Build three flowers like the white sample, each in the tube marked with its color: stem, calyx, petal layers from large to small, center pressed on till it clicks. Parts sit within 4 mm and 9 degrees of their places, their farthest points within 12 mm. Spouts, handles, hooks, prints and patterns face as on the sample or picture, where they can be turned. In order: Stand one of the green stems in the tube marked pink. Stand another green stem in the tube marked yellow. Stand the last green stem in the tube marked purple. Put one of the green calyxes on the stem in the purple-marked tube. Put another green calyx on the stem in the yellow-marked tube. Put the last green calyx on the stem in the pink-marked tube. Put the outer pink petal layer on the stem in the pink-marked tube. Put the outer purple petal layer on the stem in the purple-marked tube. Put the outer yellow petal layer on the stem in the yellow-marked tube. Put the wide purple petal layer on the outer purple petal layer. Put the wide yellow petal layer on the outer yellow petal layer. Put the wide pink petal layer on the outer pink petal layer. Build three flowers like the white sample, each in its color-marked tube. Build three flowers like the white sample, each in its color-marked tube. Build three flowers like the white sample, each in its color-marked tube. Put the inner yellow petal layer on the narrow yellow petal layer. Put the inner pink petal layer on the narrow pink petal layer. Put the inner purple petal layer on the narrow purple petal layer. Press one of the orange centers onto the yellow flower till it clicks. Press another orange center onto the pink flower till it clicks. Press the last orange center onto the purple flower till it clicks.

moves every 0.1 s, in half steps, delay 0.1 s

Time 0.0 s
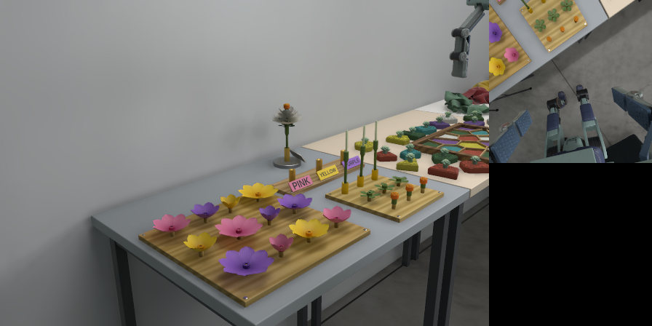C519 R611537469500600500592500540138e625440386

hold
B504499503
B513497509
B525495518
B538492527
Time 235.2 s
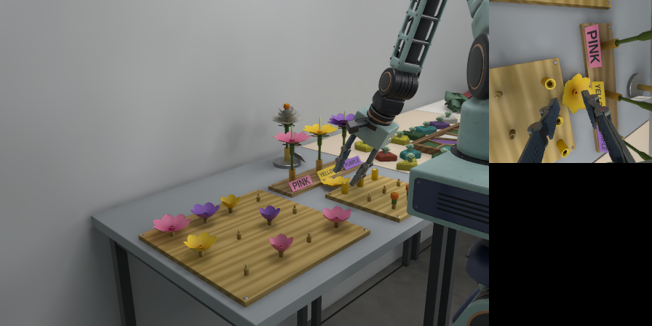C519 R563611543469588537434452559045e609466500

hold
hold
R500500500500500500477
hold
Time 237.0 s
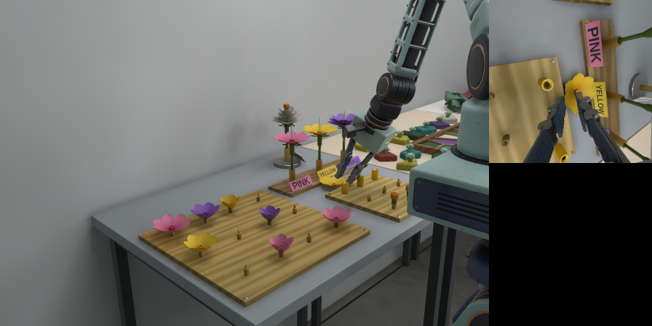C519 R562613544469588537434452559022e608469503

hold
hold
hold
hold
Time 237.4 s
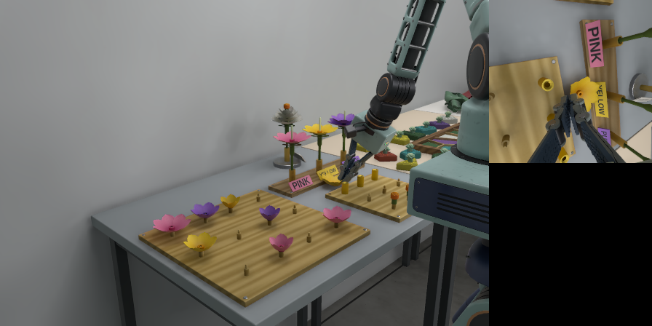C519 R562613544469588537434452558003e608469503

hold
hold
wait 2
R500498500
R500496500
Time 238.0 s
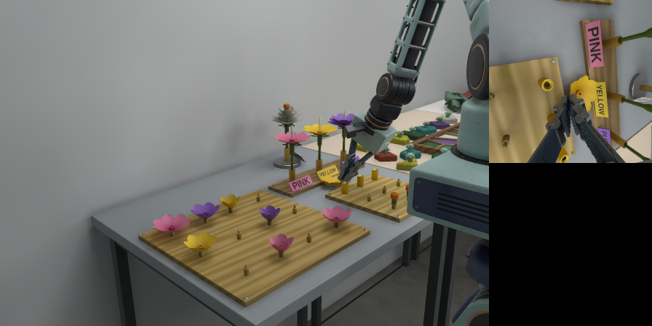C519 R562613544469588537434452558002e608469503

R500492500
R500484500
R500476500
R500470500
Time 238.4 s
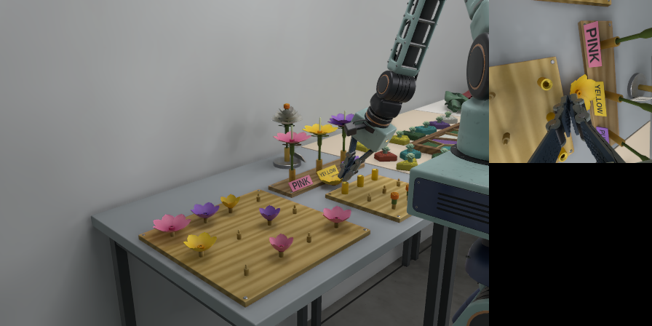C519 R562610544469588537434452558002e608466500

R500466500
R500466500
R500470500
R500484500
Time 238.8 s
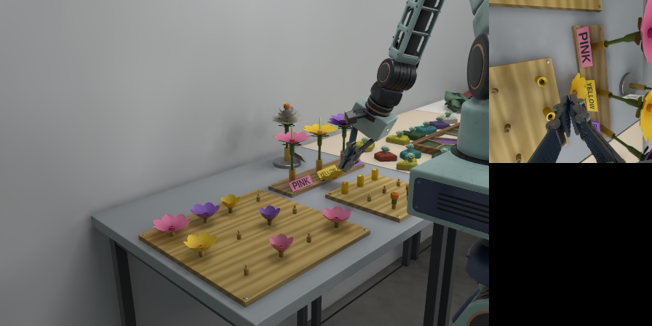C519 R562603544470588537434452558002e609460494

hold
R498500502
hold
hold
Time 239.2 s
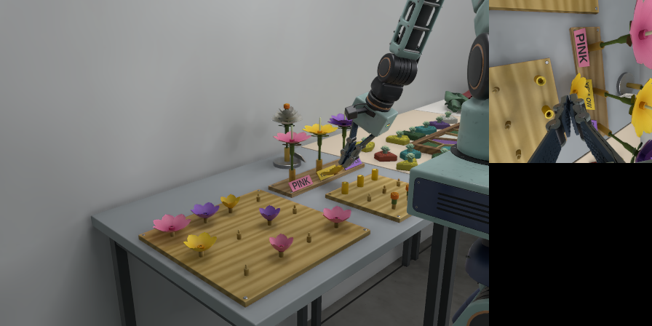C519 R562602544469588537434452558002e609460493

hold
R506494499
R512488498500498502500
R518480496501496504500
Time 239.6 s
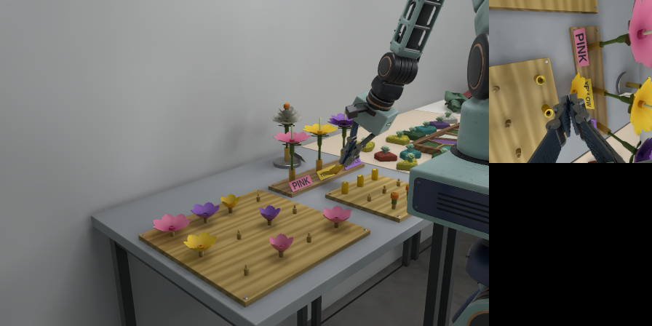C519 R563601544469588537434452558002e609460493

R523474493503492508500
R525472493506486513500
R525470495507482519500
R524468495507478521500
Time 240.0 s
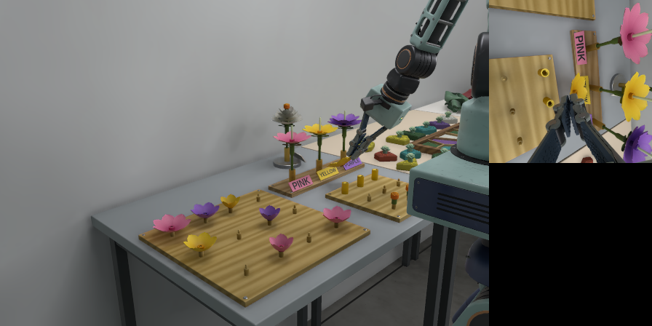C519 R568595543461584537433446552002e624459489

R522464499511476523500
R523460505511476525500
R522456511511476525500
R519452518513476524500
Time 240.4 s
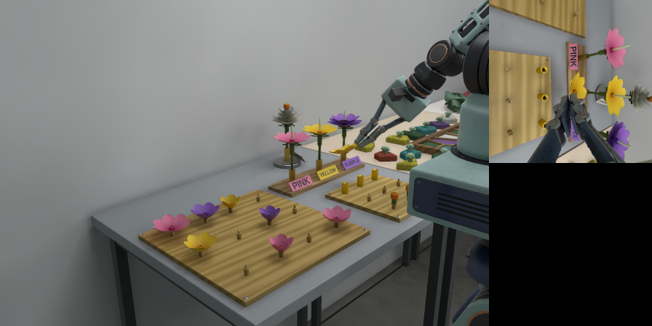C519 R575585544440572534436431534002e667479475

R513450522514474526500
R510454527512474527500
R508454529511474525500
R504456528511476523500
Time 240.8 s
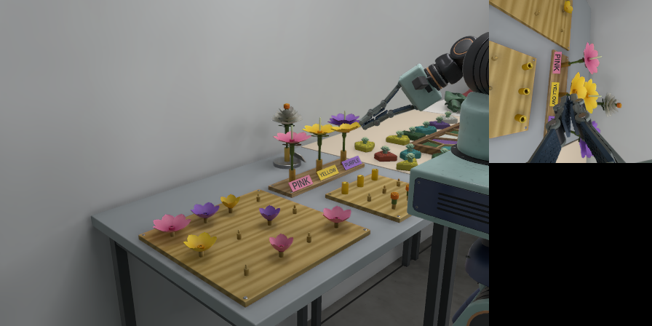C519 R578575549422556526445417515002e687512466

R503460524511480521500
R503468520508484515500e503582510
R502478514503492510500e499550508
R501488510501498504500e499524506
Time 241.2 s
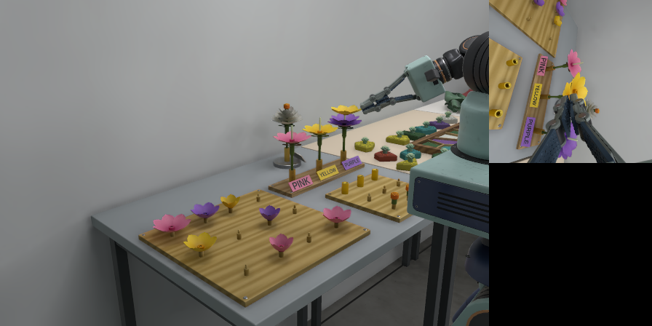C519 R579567553413546519454411504002e688527467

R501494504
hold
hold
R493500505
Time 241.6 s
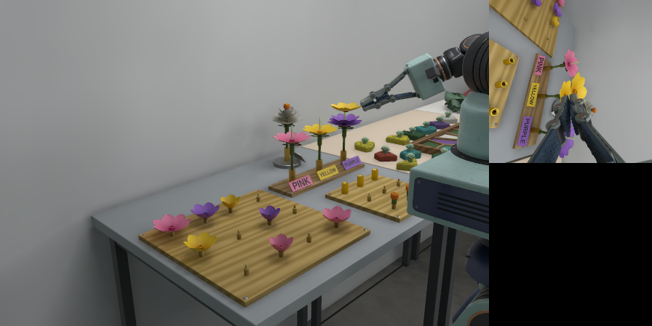C519 R579567554413545519455411504002e688530467

R487500510
R480502517
R473504522500502500500
R467504525500504500500
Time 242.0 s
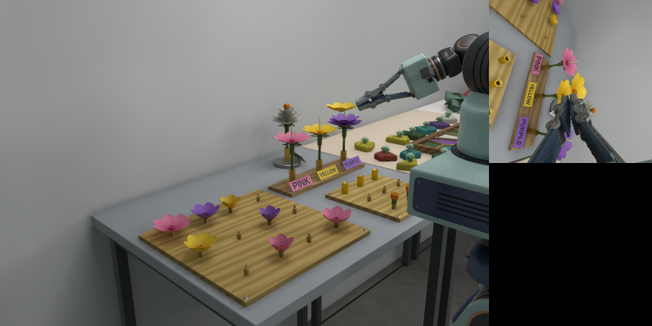C519 R575567557413545519455411504002e686529472

R467502525
R467502527502504500500
R469504526
R471508524500504500500
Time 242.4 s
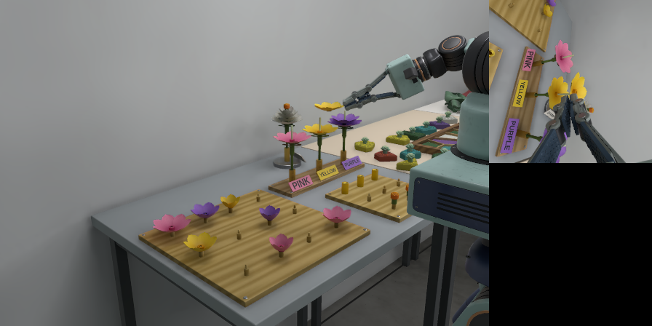C519 R567568563413545522455411504002e683528480

R475512522
R485516512
R495514505500502500500
R500508500
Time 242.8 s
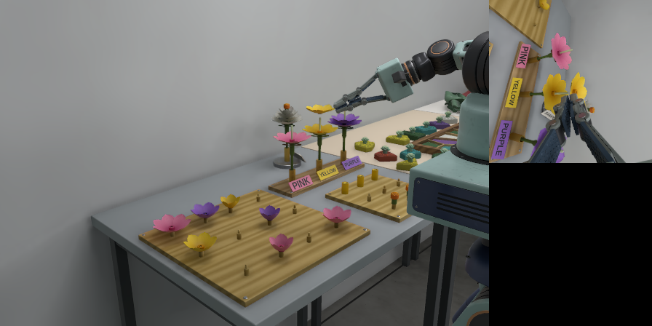C519 R564571566414545523455411506002e680529484

hold
hold
hold
R500502502
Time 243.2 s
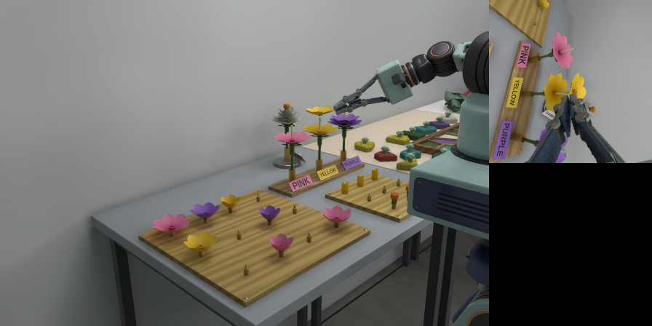C519 R564571566414545523455411506002e680529483

R501504504
R500504502
R500504500
R500504498
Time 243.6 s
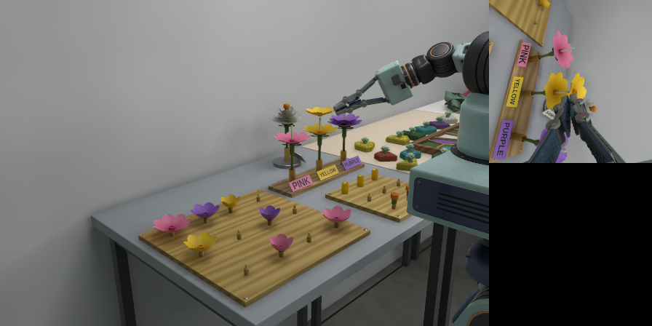C519 R564572567414545523455411506002e680529484

R500506500
R500506500
R500506500
R500506500
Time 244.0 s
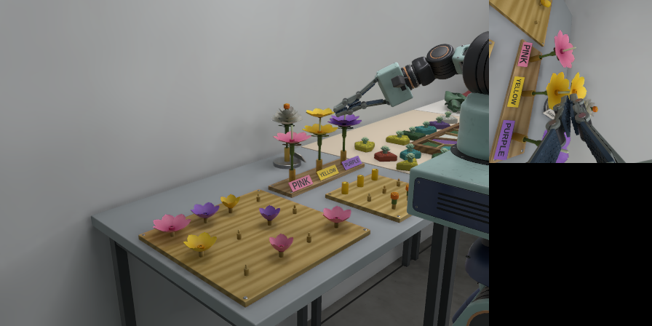C519 R564573567414545523455411506002e680530484

R500508500
R500510500
R500510500
R500506500
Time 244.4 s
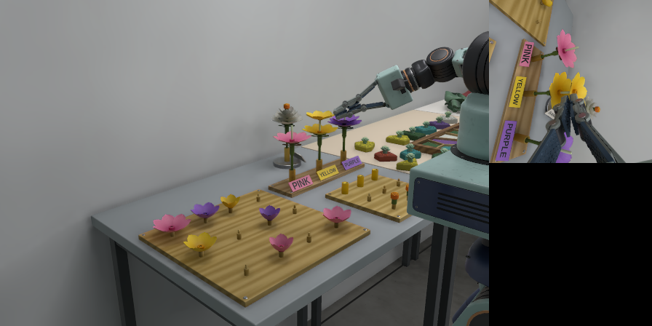C519 R564575566414545523455411506002e680531484

hold
hold
R500506500
R500512500
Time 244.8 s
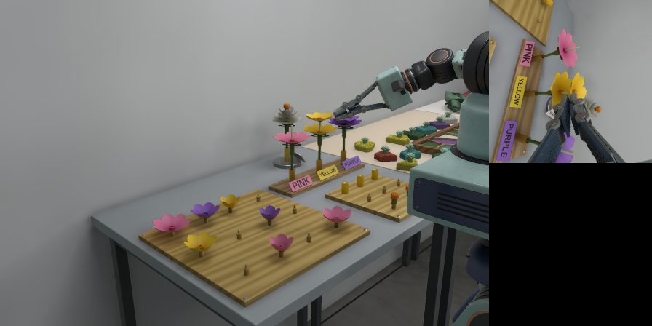C519 R564575566414545523455411506002e680531484

R500514500
R500514500
R500512500
R500510500
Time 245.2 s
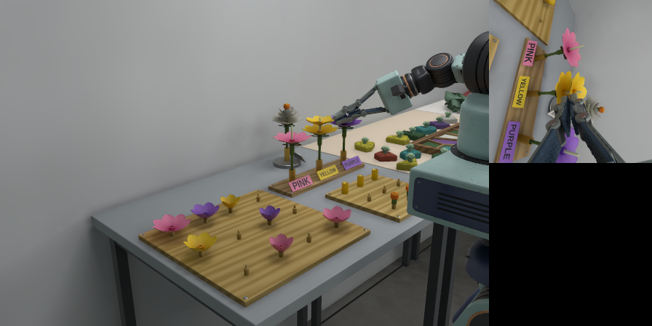C519 R564579566414545523455411506002e680533484

hold
hold
hold
R500500500500500500510
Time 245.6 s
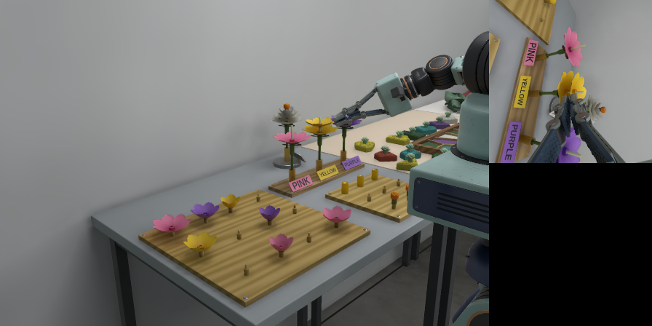C519 R564579566414545523455411506002e680534484

R500500500500500500504
hold
hold
R502500500
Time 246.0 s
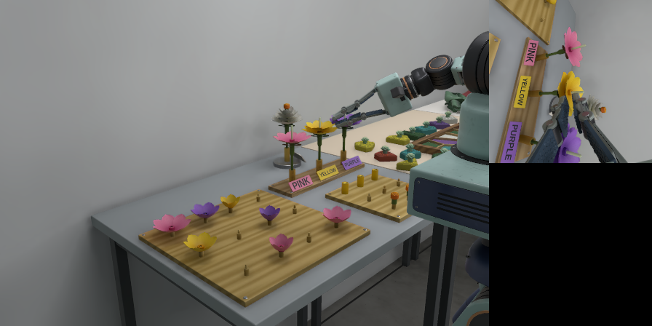C519 R564579566414545523455411506010e680534484

R506498499
R512496498
R518496496
R525490493
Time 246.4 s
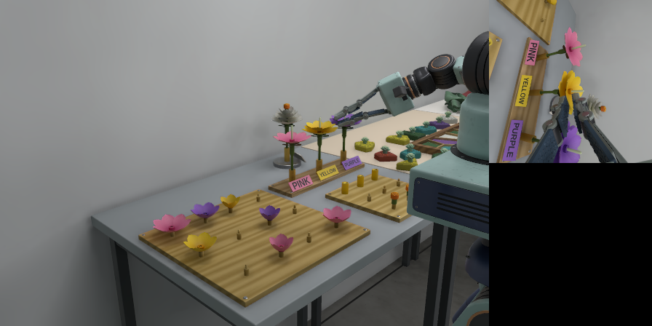C519 R566579566414545523455411506010e681534483

R537478489
R535476491
R517486494
R502498500
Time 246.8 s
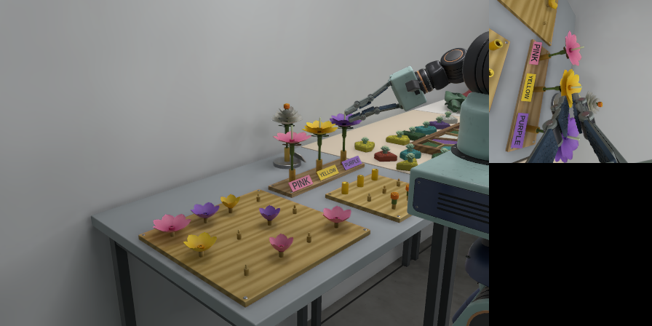C519 R573575564414545524455411506010e684533478

R498502500
hold
R495498493500500500510
R485494478
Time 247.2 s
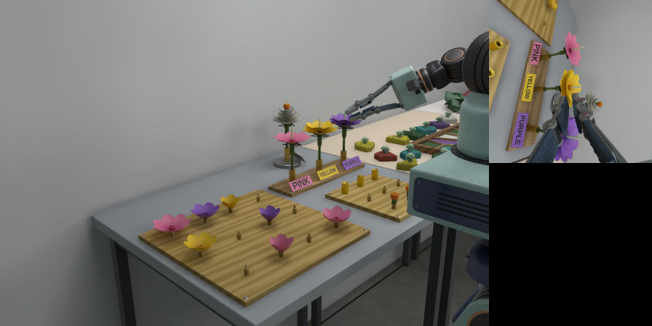C519 R572575564414545523455411506012e684533477

R470492458
R455488439500498498500
R446486429499496496500
R443490423499494496500
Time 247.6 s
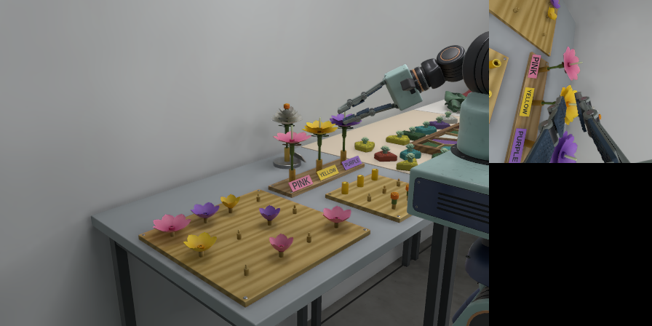C519 R563572551414547522453412505020e685524476

R441496425499492496500
R438498430499490494500
R432504431499490494500
R433510435499492494500
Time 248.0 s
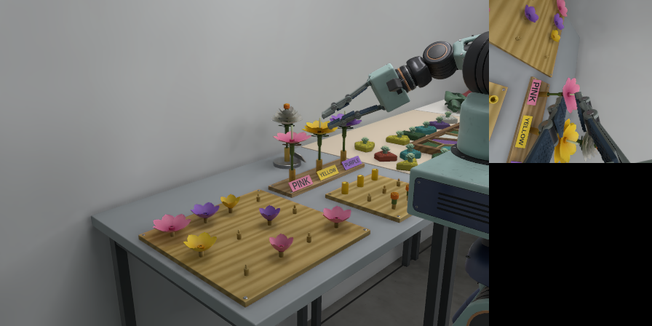C519 R551572537415550517450414503020e682515478

R431512437499492494500
R429516439499492494500
R428520443499492494500
R428524447499492492500
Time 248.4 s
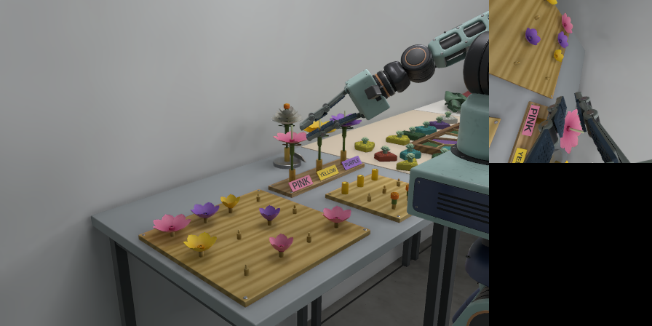C519 R535575523417554512446416500020e669498490

R428528447499492492500
R426530447499492494500
R426530449499492494500e373462546
R427530451499492492500
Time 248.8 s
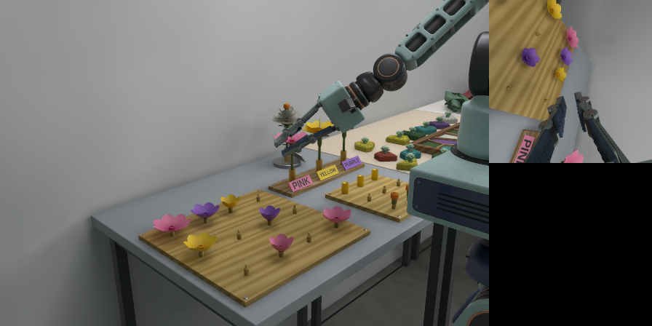C519 R516582510419558506442419497020e636481505

R425530452499492492500
R427530451499492492500
R426530449499492492500
R425530450501492494500
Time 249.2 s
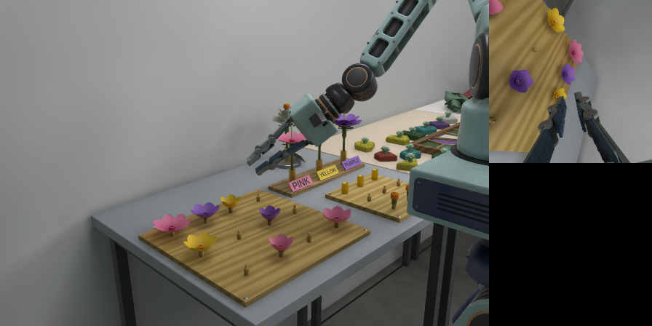C519 R499589499422563500438422494020e608477509

R425530450501492494500e387504499
R425530450499492492500e394510494
R427530451499494494500
R425530450501496496500
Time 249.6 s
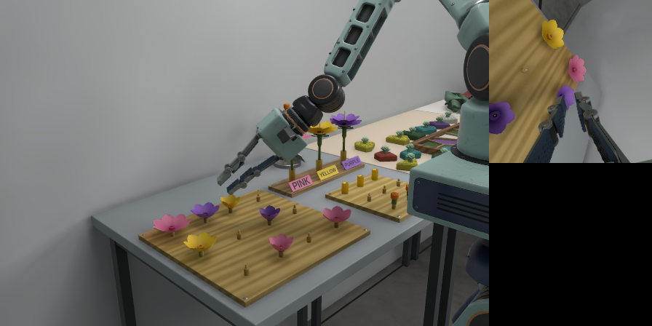C519 R482596488425566496435425490020e584479508

R435526454
R453518468500498498500
R473510481
R489504493500500500500
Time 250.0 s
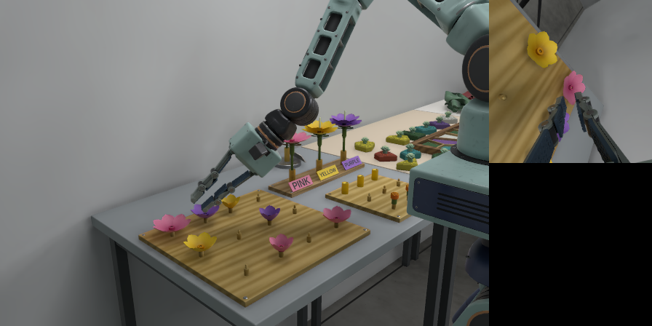C519 R471600481426567495434426489020e569481504

hold
hold
R498510502
R497520505
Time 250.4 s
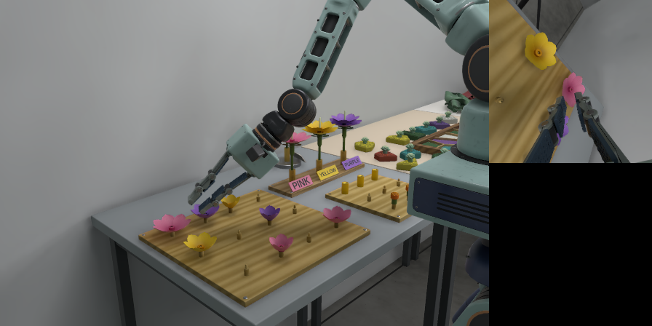C519 R471601481426567495434426489020e568482504

R497524505e496528515
R495524505
R490524501
R484522498
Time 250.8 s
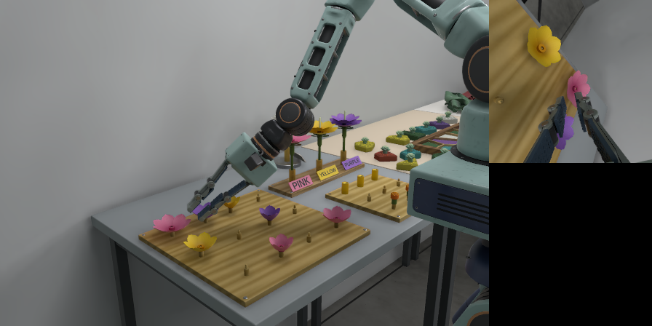C519 R470606482426567495434426489020e567486507

R482520500
R484516500
R490510499
hold
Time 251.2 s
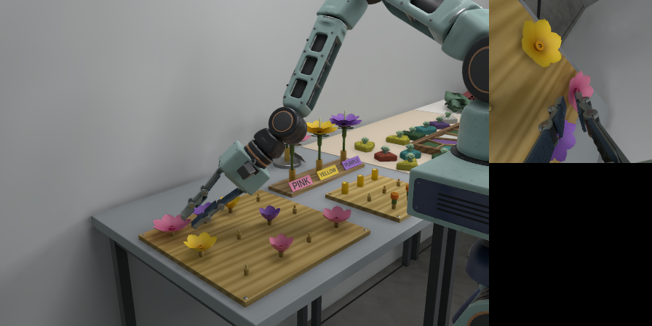C519 R466610481426567495434426489020e563491507

hold
hold
R500500500500498500480
hold
R500500500500500500500
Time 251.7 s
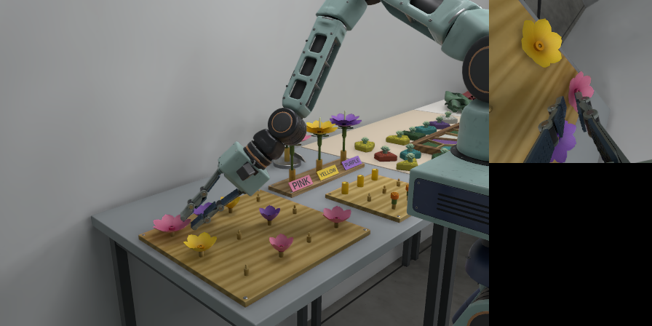C519 R466610481426567494434426489018e563491507

hold
hold
hold
hold
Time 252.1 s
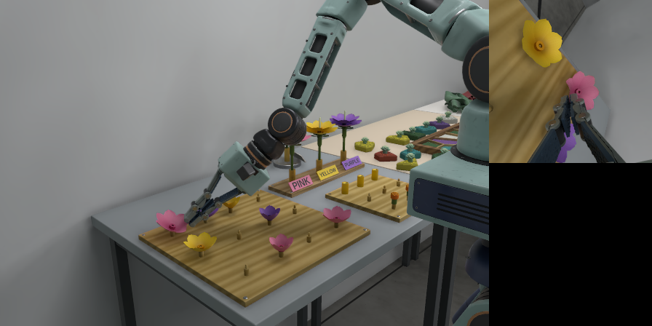C519 R466610481426567495434426489003e563491507

hold
R500498500
R500494500
R500492500
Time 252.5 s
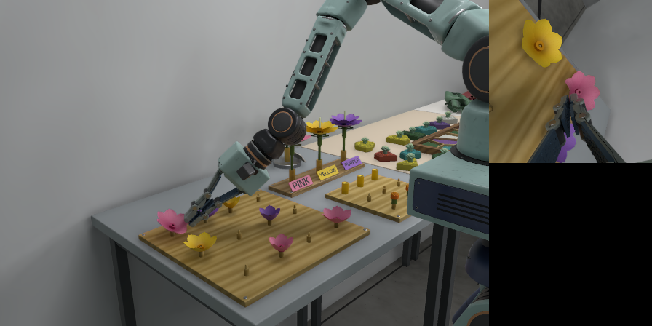C519 R466610481426567495434426489003e563491507

R500490500
R500486500
R500482500
R500476500
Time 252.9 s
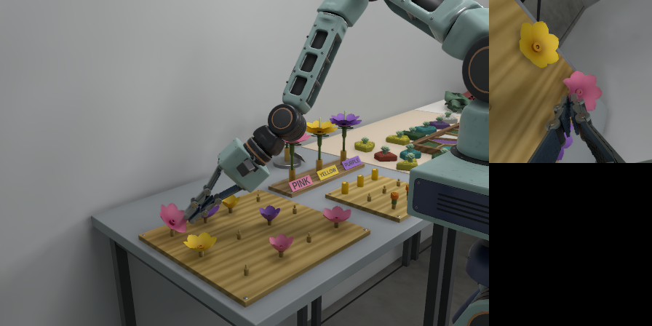C519 R466608481426567495434426489003e563489506

R500470500
R500468500
R500472500
R500480500
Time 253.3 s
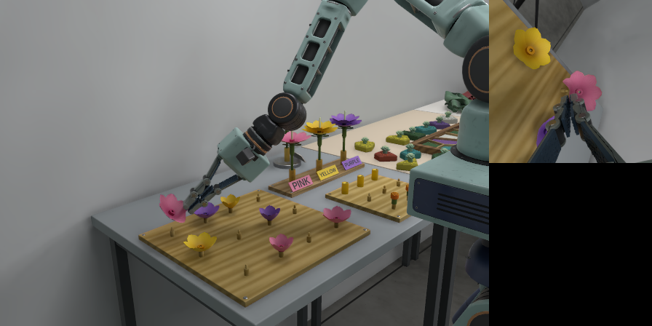C519 R466601481426567495434426489003e566482503

hold
hold
R498500500
hold
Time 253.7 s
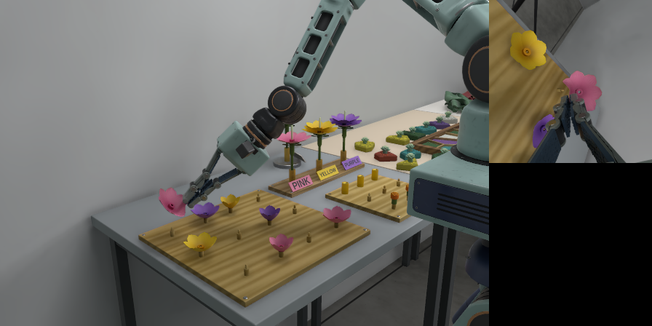C519 R466599481426567495434426489003e567481503

R503498504
R509496509
R518490516500502498500
R526484527497502496500
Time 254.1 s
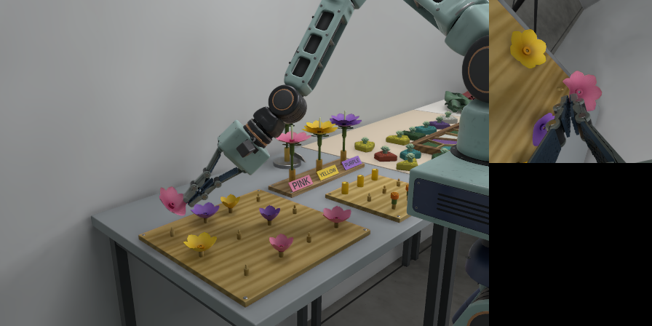C519 R467598483426567495434426489003e569480503

R535478538495504491500
R547472548492508487500
R554468553492510483500
R554470553491510481500
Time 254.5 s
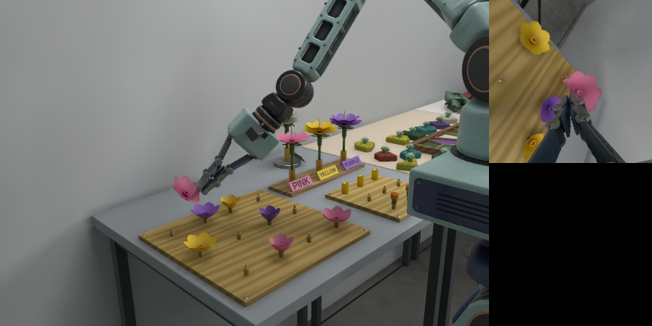C519 R476593492431572495428431495003e581472502

R554470555491510481500
R556468557491510481500
R556468555491508481500e540470480
R556468555491510481500e531472478
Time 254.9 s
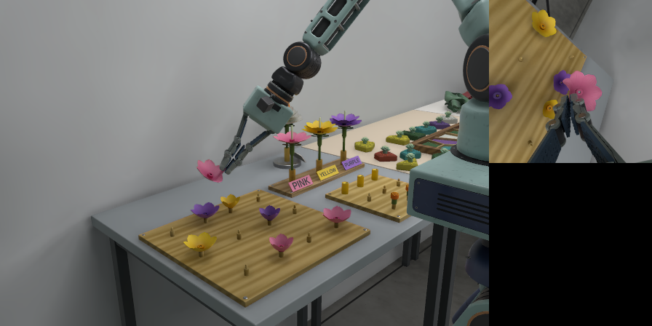C519 R489586504442581495419442505003e591465498

R554468555491510481500e525476478
R556468557491510481500
R554470555491510481500
R554470555491510481500
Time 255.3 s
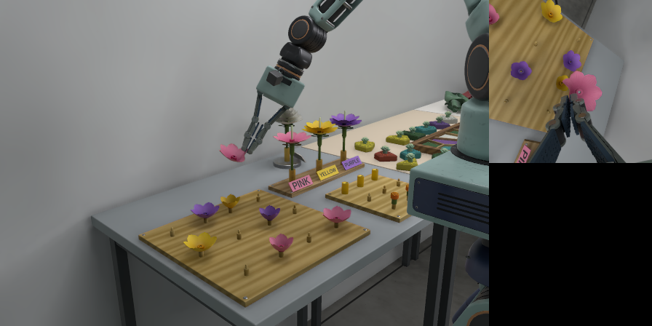C519 R501578516454588493412455515003e597461494

R556468555491510481500
R556466555491510481500
R556468555491510479500
R554470555491510481500
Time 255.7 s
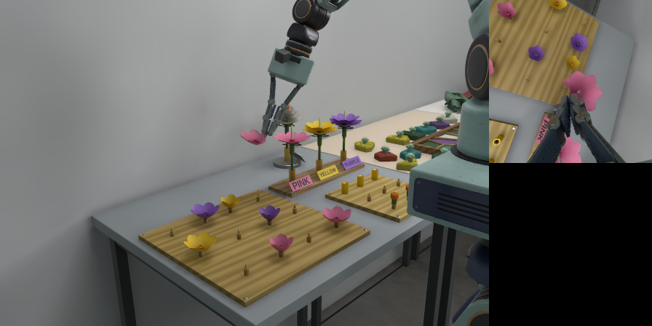C519 R514571528466593490408469525003e598459492

R547474548492508485500
R540478541495504491500
R530484530499502494500
R521488519
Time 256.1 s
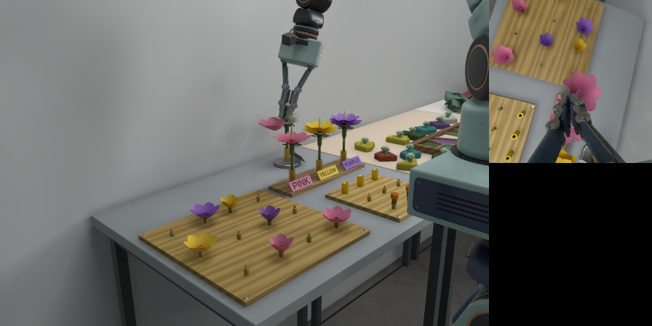C519 R524565538475596486407480531003e599460494

R510492513
hold
hold
R500500498
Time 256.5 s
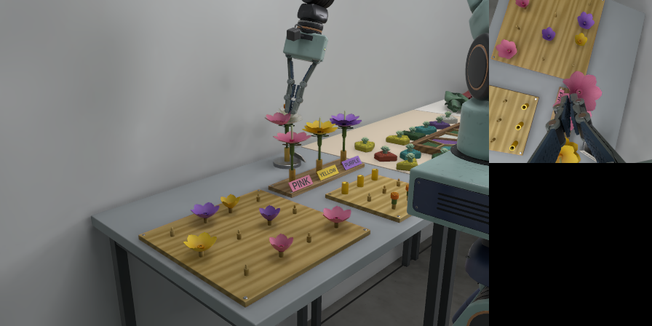C519 R526564541475596487407480531003e600460494

hold
R503500504
R507500509
R515502518
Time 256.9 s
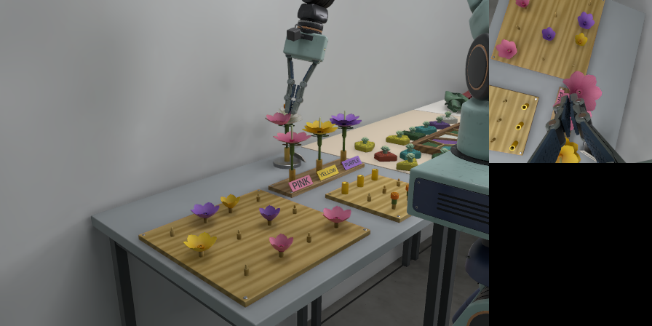C519 R526564541475596487407480531003e600460494

R522502527
R527502535
R529506534
R522510527
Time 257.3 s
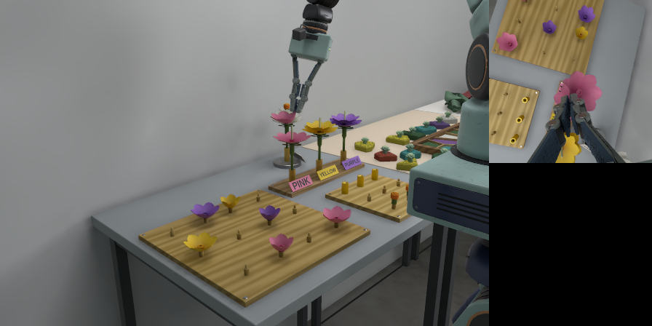C519 R530564546475596487407480531003e602462496

R512514515
R505512505
R502510502
R500508500
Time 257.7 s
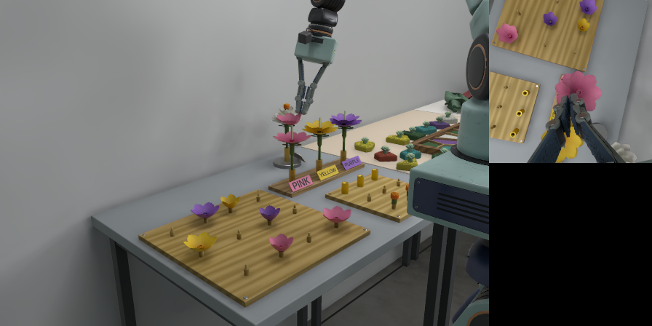C519 R534567550475596487407480531003e603464498

R500506500
R500506500
R500510500
R500512500
